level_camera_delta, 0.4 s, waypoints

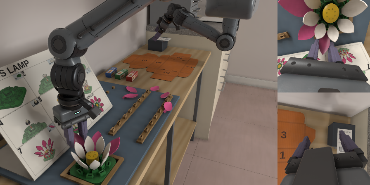R 113 380 1567, -48 79 39, 20 -33 92, 94. L -183 445 561, -2 100 3, -73 0 -68, 31. Base. Camera 512, 0 46 89, 100 0 0

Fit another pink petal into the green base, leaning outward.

R500500500 L501506500500500500498 B500500500
